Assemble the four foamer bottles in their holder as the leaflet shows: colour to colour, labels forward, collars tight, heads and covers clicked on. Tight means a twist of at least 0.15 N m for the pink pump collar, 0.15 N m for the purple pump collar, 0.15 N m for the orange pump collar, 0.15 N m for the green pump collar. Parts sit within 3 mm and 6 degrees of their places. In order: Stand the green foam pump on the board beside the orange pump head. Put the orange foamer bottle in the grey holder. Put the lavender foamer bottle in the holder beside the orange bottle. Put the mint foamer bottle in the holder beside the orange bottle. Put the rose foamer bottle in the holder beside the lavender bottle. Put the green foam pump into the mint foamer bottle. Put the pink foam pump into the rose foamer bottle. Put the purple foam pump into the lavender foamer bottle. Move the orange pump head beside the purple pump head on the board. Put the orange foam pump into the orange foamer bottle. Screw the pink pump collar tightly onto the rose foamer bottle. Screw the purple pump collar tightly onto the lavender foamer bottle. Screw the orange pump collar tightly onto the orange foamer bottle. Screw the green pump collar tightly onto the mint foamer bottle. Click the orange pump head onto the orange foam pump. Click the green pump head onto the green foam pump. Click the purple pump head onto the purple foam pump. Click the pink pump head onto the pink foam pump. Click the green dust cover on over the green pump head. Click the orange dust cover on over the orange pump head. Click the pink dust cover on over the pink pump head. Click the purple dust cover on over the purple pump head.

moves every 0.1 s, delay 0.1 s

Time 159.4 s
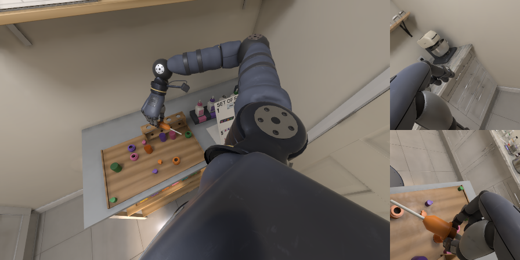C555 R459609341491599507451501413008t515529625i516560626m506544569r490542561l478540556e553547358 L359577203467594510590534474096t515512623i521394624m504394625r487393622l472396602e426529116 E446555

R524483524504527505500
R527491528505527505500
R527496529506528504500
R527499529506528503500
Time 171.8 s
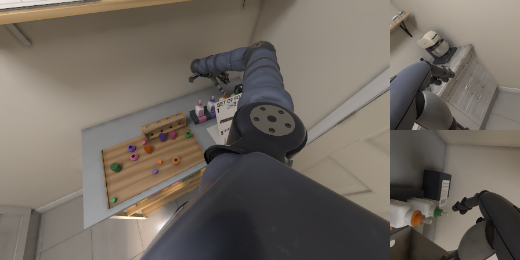C555 R540619414570566474533503595076t515502624i523592627m506595625r490540566l478539559e554551357 L359577203467594510590534474096t515512623i521394624m504394625r487393622l472396602e426529116 E446555

R461494468501474507500t500501500m500496500
R460498468500474507500t500504500i500501500m500498500
R460499469500474507500t500509500i500499500m500496500r500500499l500500499
R461500469499473507500t500502500m500499500r500500501l501500500
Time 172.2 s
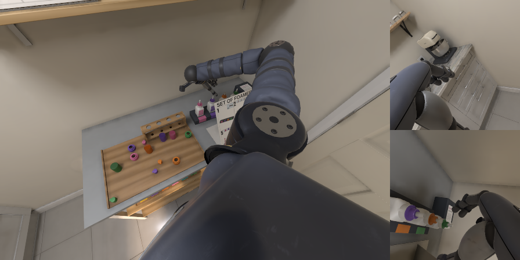C555 R523618402568574503493502600070t515506624i523592626m506591625r490540566l478539559e563550354 L359577203467594510590534474096t515512623i521394624m504394625r487393622l472396602e426529116 E446555

R462500469498473507500t500497500i500498500
R463500469498474507500r500500501
R462500469497474507500
R462500469496473506500
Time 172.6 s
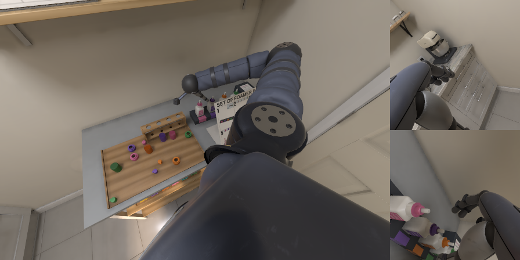C555 R505618390554580526454502589072t515504624i523591626m506590625r490540566l479539559e567550352 L359577203467594510590534474096t515512623i521394624m504394625r487393622l472396602e426529116 E446555

R462500470495473506500
R463501471495473506500
R463500471495473506500
R463500471494473505500
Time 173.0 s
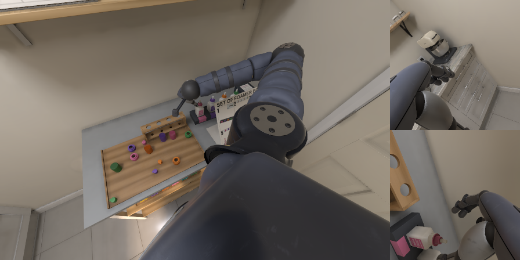C555 R488618377533586539422502563072t515504624i523591626m506590625r490540566l479539559e568550351 L359577203467594510590534474096t515512623i521394624m504394625r487393622l472396602e426529116 E446555

R463500471493473504500e494497503
R462500472493473504500e491496505 Le500497500
R462500472493473503500e487498508
R462500473493473502500e485499508
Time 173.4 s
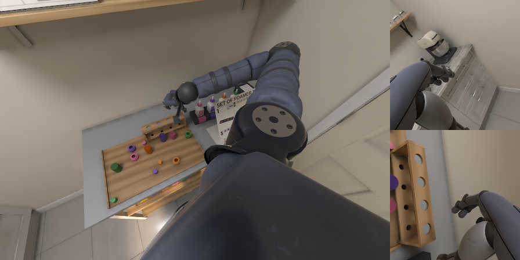C555 R471618364513591540404502526072t515504624i523591626m506590625r490540566l479539559e564549354 L359577203467594510590534474096t515512623i521394624m504394625r487393622l472396602e426528116 E446555

R462500473492473502500e479497510
R462500473492473501500e475495511
R461500473492473500500e469492512 Le500499501
R460500474492473500500e462491511
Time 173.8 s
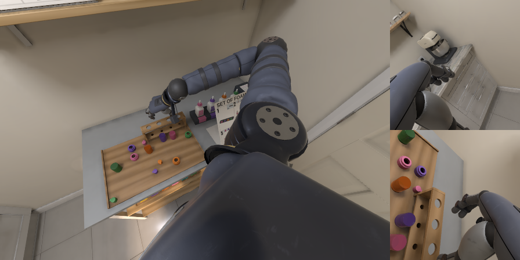C555 R453618352497595531401502485072t515503624i523591626m506590625r490540566l479539559e552547358 L359577203467594510590534474096t515512623i521394624m504394625r487393622l472396602e426528116 E446555

R460499474493474499500
R461500474493474498500
R461500474493473497500
R461500474494473497500
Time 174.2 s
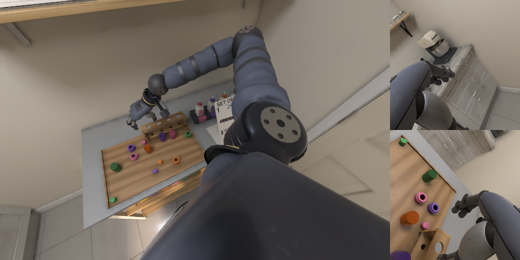C555 R436617340491598518415502447072t515503624i523591626m506590625r490540566l479539559e532542362 L359576203467594510590534474096t515512623i521394624m504394625r487393622l472396602e427528116 E446555

R460501473494474496500
R461505473494474496500
R464515475495473495500
R469526479496473495500e442526485
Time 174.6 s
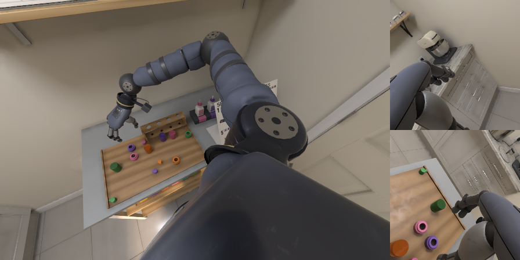C555 R421619330492599508439501421072t515503624i523591626m506590625r490540566l479539559e514546361 L359576203467594510590534474096t515512623i521394624m504394625r487393622l472396602e427528116 E446555

R479536486496473495500e448531481
R488544493497475495500e456534478
R496550497498483496500e469533480 Le500504499
R499551500499491498500e479530482
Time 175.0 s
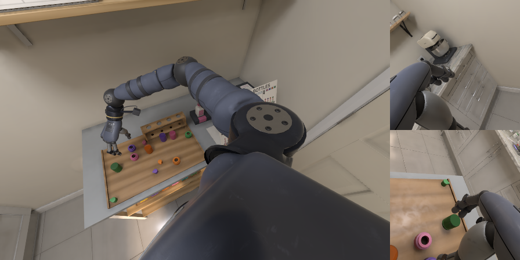C555 R413640323500600500475500403072t515503624i523591626m506590625r490540566l479539559e489564351 L359577203467594510590534474096t515512623i521394624m504394625r487393622l472396602e427528116 E446555

R501550501
R501544500501499501500
R500527500
hold
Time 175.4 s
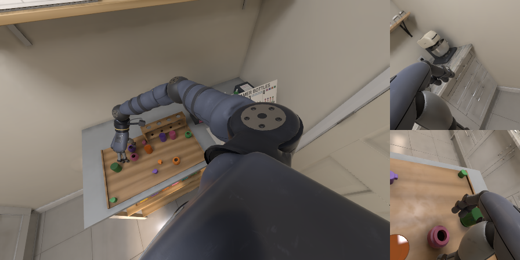C555 R413658323500600499478500402072t515503624i523591626m506590625r490540566l479539559e484575345 L359577203467594510590534474096t515512623i521394624m504394625r487393622l472396602e426529116 E446555

hold
hold
hold
hold
hold
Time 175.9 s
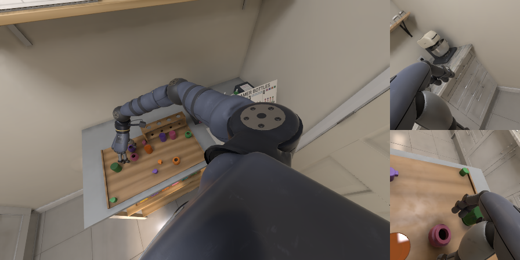C555 R413658324500600500478500402072t515503624i523591626m506590625r490540566l479539559e484575345 L359577203467594510590534474096t515512623i521394624m504394625r487393622l472396602e426529116 E446555

R501500500
hold
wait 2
R500508499t500508500i500493500m500491500
R500517499t500512500i500489500m500488500
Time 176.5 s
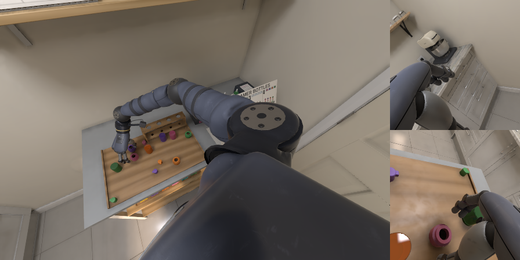C555 R413658324500600500478500402072t515504624i523590626m506590625r490540566l479539559e484576345 L359577203467594510590534474096t515512623i521394624m504394625r487393622l472396602e426529116 E446555

R500520499500500499500t500511500i500489500m500488500
R500517500t500510500i500489500m500488500
R500513499t500509500i500488500m500489500
R500508500t500509500i500494500m500495500
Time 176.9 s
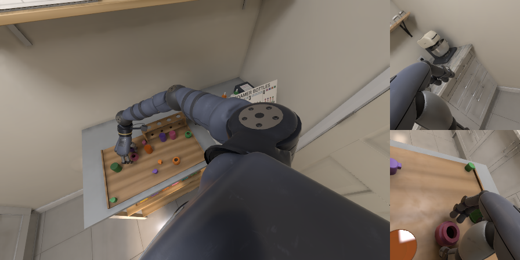C555 R413666323501600500478500402043t515517625i523576626m506574625r490540566l479539559e482581341 L359577203467594510590534474096t515512623i521394624m504394625r487393622l472396602e426529116 E446555

R500504500t500498500i500494500m500496500
Rt500509498i500495499m500495499r500500499l500500499
Rt501522494i499489497m500489496r500500497l500500497
Rt503533490i498487496m499486495
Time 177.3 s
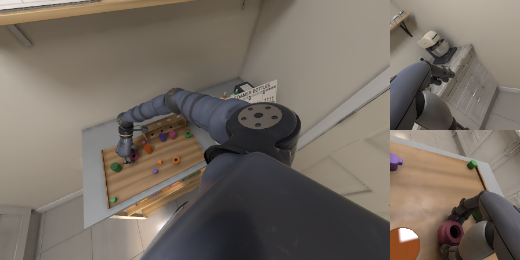C555 R413668323500600500478500402037t515518625i524570626m506570625r490540566l479539559e482582341 L359577203467594510590534474096t515512623i521394624m504394625r487393622l472396602e426529116 E446555

Rt503530491m499487495r500500497l501500497
Rt503531490i498485496m499484494r500500497l501501497
Rt502529491m500485495
Rt502528492i499486496r500500497l500500498
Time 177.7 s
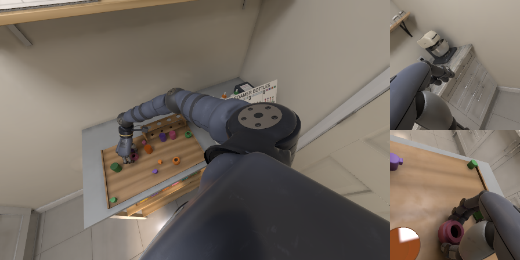C555 R413668323500600500478500402034t515521624i523570625m506570625r490540562l479540555e482582341 L359577203467594510590534474096t515512623i521394624m504394625r487393622l472396602e426529116 E446555

Rt502526493i499487497m500487496r500501497l500500498
Rt501523494i499489497m500488496l500500498
R500497500t501520495i499490498m500489497r500501497l500501498
R500485500t501519496i499491498m500490497e502488508
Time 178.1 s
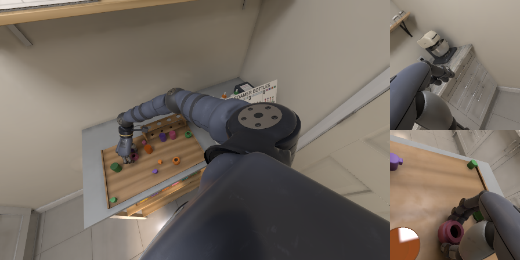C555 R413668323501600500478500402034t515521624i524569625m506570625r490541558l479540553e482581341 L359577203467594510590534474096t515512623i521394624m504394625r487393622l472396602e426529116 E446555

R500471500t501518496r500501498l500501499e506480514
R501459500t501517496l500501499e509473518
R502451501t501518496i499492498r500501499e510470518
R505448504t501519496i499491498r499502499e515468518
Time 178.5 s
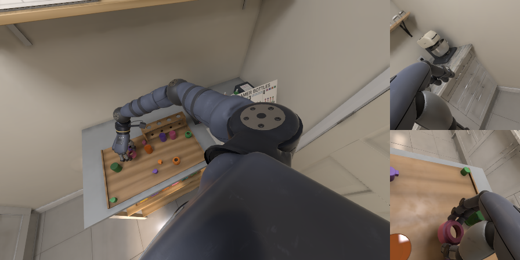C555 R413653323500600500478500402034t515521624i524570625m507570625r490542556l478541551e486570348 L359577203467594510590534474096t515512623i521394624m504394625r487393622l472396602e426528116 E446555

R510450509t501520495m499489496e517472517
R521459517t501521495i498490498e526476518
R531470525e533482518
R538483531e538488516
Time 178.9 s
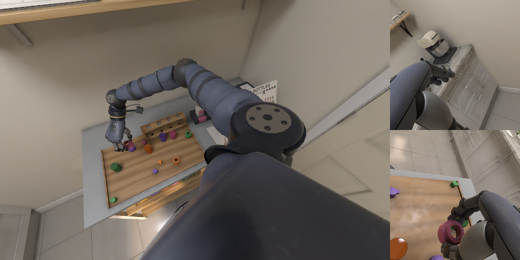C555 R420633329500600501478501402034t515521624i524569625m506570625r490543556l478542551e498559356 L359577203467594510590534474096t515512623i521394624m504394625r487393622l472396602e427528116 E446555

R541492534e539494513
R541497535e539496510
R541498534e536495508
R541498534e534495506
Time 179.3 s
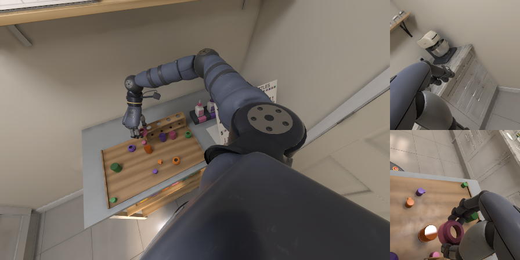C555 R435630341500600500478500402034t515521624i523570626m506570625r490543556l478542551e511557360 L359577203467594510590534474096t515512623i521394624m504394625r487393622l472396602e426529116 E446555

R541497534e533496504
R541497534e531497502
R542498534e531497500
R542498534e529497499
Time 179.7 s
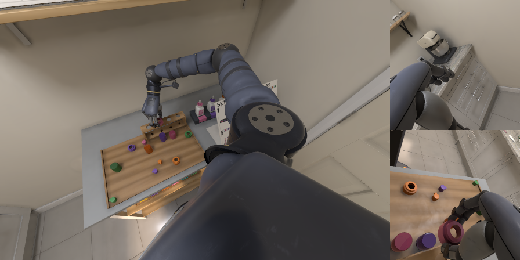C555 R456628358500600500478500402034t515521624i523570626m506570625r490543556l478542551e530555362 L359577203467594510590534474096t515512623i521394624m504394625r487393622l472396602e426528116 E446555

R541498534e526498498
R540497534e522499498
R541498534e518497498
R542498534
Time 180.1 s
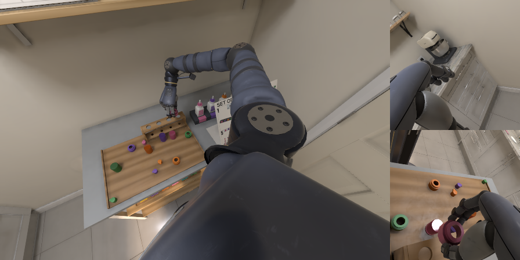C555 R474627373500600500478500402034t515521624i523570626m506570625r490543556l478542551e540554361 L359577203467594510590534474096t515512623i521394624m504394625r487393622l472396602e426528116 E446555

R541497535
R541498534
R541499534
R540504533
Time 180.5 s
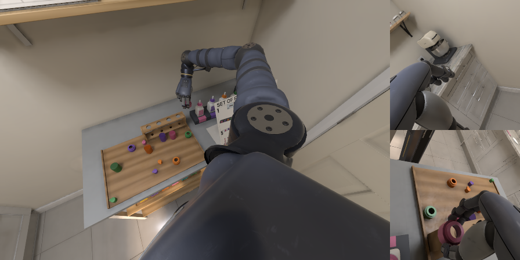C555 R493626389500600500478500402034t515521624i523570626m506570625r490543556l478542551e544554360 L359577203467594510590534474096t515512623i521394624m504394625r487393622l472396602e426528116 E446555

R537511531e491504501
R525521522
R511526511
R503519503
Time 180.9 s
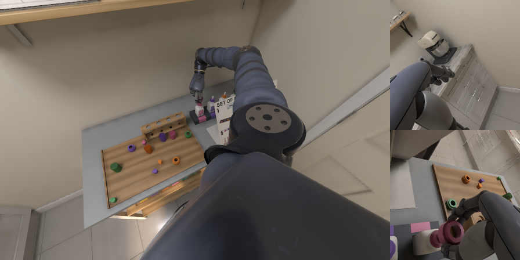C555 R506633400500600499478499402034t515521624i523570626m506570625r490543556l478542551e539559361 L359577203467594510590534474096t515512623i521394624m504394625r487393622l472396602e426529116 E446555

hold
R500500499
hold
hold
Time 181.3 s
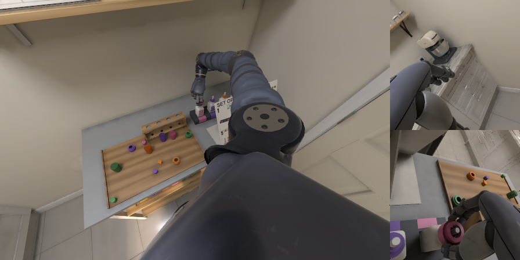C555 R507636400501600500478500402034t515521624i523570626m506570625r490543556l478542551e539559361 L359577203467594510590534474096t515512623i521394624m504394625r487393622l472396602e426529116 E446555

hold
R498501500
R498502499500500499500
R499504499
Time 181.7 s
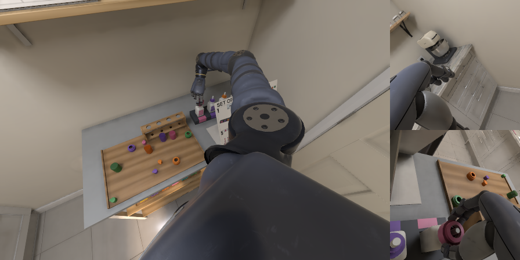C555 R506636400501600500478500402034t515521624i523570626m506570625r490543556l478542551e538559361 L359577203467594510590534474096t515512623i521394624m504394625r487393622l472396602e426529116 E446555

R500505500
R500505500
R500505500
hold
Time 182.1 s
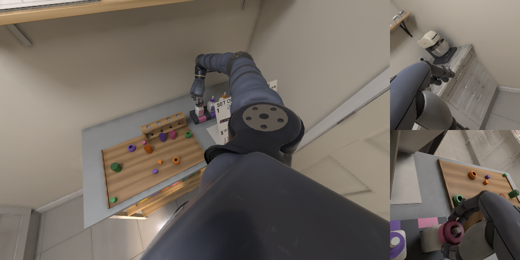C555 R506639400501600500478500402034t515521624i523569626m506570625r490543556l478542551e537561361 L359577203467594510590534474096t515512623i521394624m504394625r487393622l472396602e426529116 E446555

R501502501
R501503501
R501504501
hold
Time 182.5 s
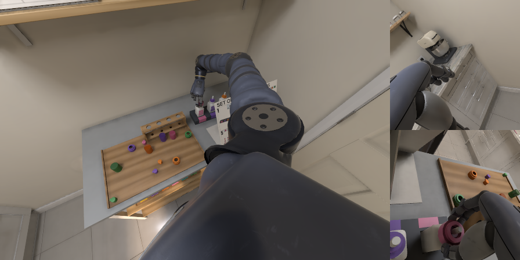C555 R506639400501600500478500402034t515521624i523569626m506570625r490543556l478542551e537561361 L359577203467594510590534474096t515512623i521394624m504394625r487393622l472396602e426529116 E446555

hold
R500498501
R501493501
R501490500
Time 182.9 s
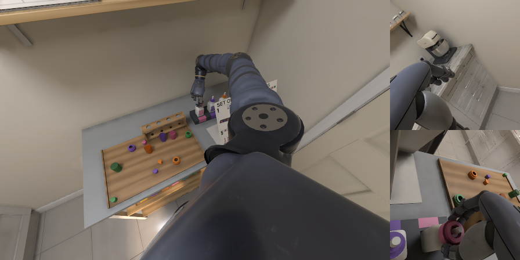C555 R506638400501600500478500402034t515521624i523569626m506570625r490543556l478542551e537561361 L359577203467594510590534474096t515512623i521394624m504394625r487393622l472396602e426529116 E446555

R500489499
R500494499
R500501500
R500505501
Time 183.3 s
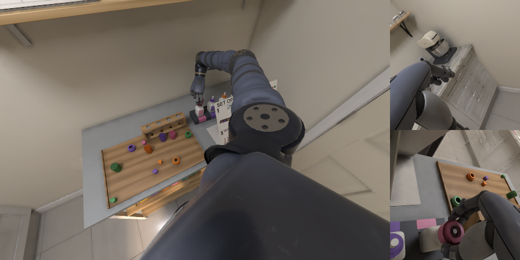C555 R506635400501600500478500402034t515521624i523569626m506570625r490543556l478542551e539559361 L359577203467594510590534474096t515512623i521394624m504394625r487393622l472396602e426529116 E446555

R499505501
hold
hold
hold
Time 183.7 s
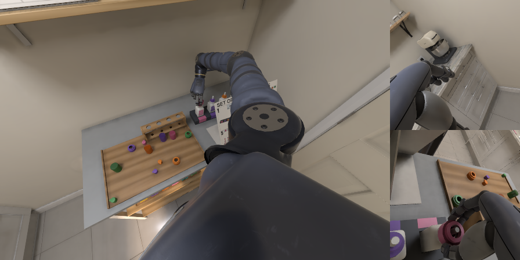C555 R506636400501600500478500402034t515521624i523569626m506570625r490543556l478542551e538560360 L359577203467594510590534474096t515512623i521394624m504394625r487393622l472396602e426528116 E446555

hold
R501501499
R501502499500500499500
R501503500
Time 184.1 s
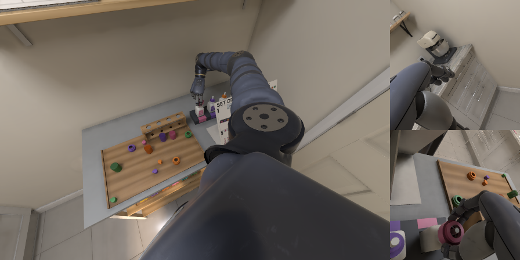C555 R507637400502600500478500402034t515521624i523569626m506570625r490543556l478542551e538560361 L359577203467594510590534474096t515512623i521394624m504394625r487393622l472396602e426529116 E446555

R501505500
R500505499
R500504500
R500502500
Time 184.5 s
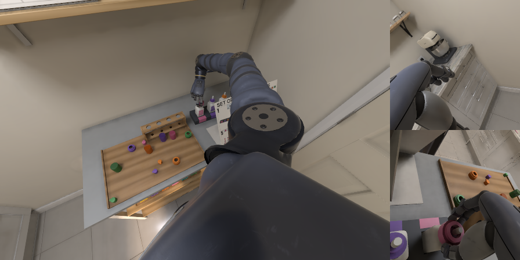C555 R507639400502600500478500402034t515521624i523569626m506570625r490543556l478542551e537561361 L359577203467594510590534474096t515512623i521394624m504394625r487393622l472396602e426529116 E446555

R500502500
R500503500
R500504500
hold
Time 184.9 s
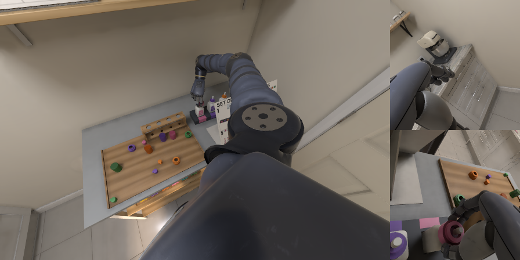C555 R507639400502600500478500402034t515520624i523569625m506570625r490543556l478542551e537561361 L359577203467594510590534474096t515512623i521394624m504394625r487393622l472396602e426529116 E446555

Rt500521495i499490497
hold
hold
R500497501t500524494i499489498m500489497
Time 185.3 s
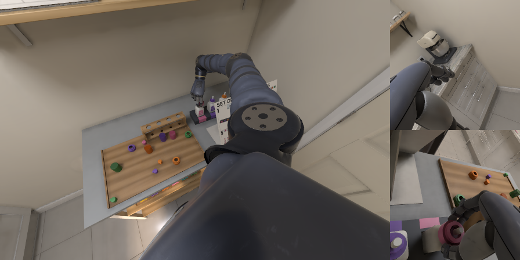C555 R507639400502600500478500402034t515520624i523569625m506569624r490543556l478542551e537561361 L359577203467594510590534474096t515512623i521394624m504394625r487393622l472396602e426529116 E446555

R500492500t501525493i499489497
R500489500m500487496
R500490500t502524494m500487496
Rt502523495m500488496
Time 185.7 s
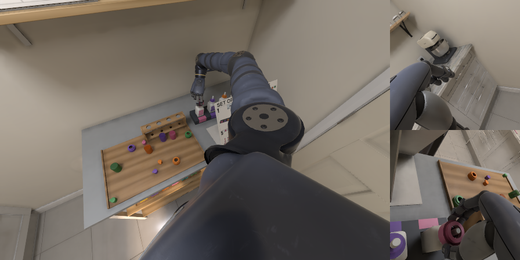C555 R507635400502600500478501402034t514521624i524569625m506570625r490543556l478542551e539559360 L359577203467594510590534474096t515512623i521394624m504394625r487393622l472396602e426528116 E446555

R500501500
R500504500t503522495i498490498
R500504500t503521495i498491498m500489496
R500503500t503520496m500490497
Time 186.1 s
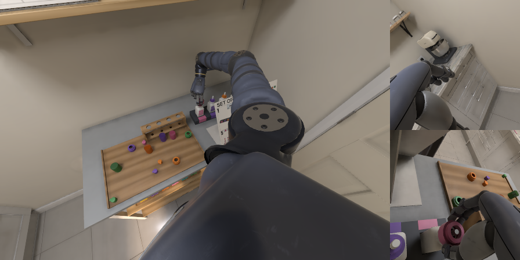C555 R507636400502600500478501402034t514520624i524569625m507570625r490543556l478542551e539560361 L359577203467594510590534474096t515512623i521394624m504394625r487393622l472396602e426529116 E446555

R500501500t502519496i499491498
hold
hold
R499501499t502518496i498492498
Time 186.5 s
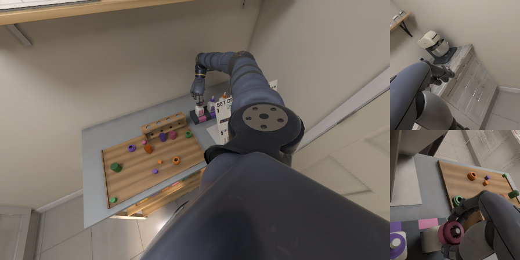C555 R507636400502600500478501402034t515520624i524569625m507570625r490543556l478542551e538560361 L359577203467594510590534474096t515512623i521394624m504394625r487393622l472396602e426529116 E446555

R498502499500500501500m499491497
R499504499
R500505499t501519496i499491498
R500505500t501520496m500490497
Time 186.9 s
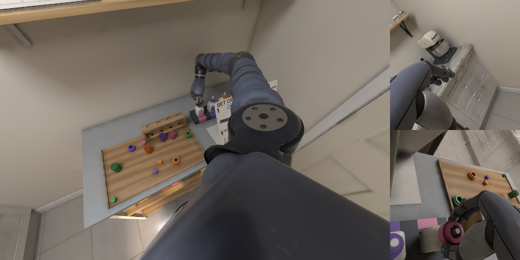C555 R506638400501600500478500402034t515520624i523569625m506570625r490543556l478542551e538561361 L359577203467594510590534474096t515512623i521394624m504394625r487393622l472396602e426529116 E446555

R500504500t502521495i499490498
hold
R501502501
R502503501t501520496i499491498
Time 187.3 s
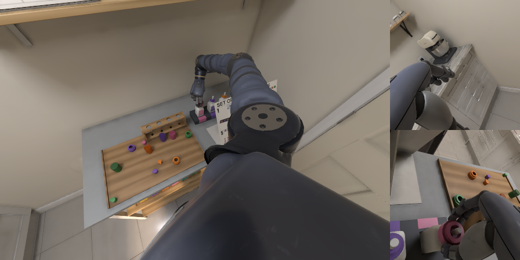C555 R506639400501600500478500402034t515520624i523569625m506570625r490543556l478542551e538561361 L359577203467594510590534474096t515512623i521394624m504394625r487393622l472396602e426529116 E446555

R501504501
hold
hold
R501498501e502495500
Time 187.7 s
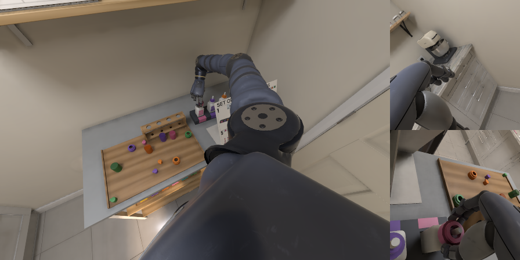C555 R506639400501600500478500402034t515520625i523569625m506570625r490543556l478542551e537562361 L359577203467594510590534474096t515512623i521394624m504394625r487393622l472396602e426529117 E446555

R501492501e505492500
R500489500t501519496e506492500
R500490500t501518496i499492498m500491497
hold
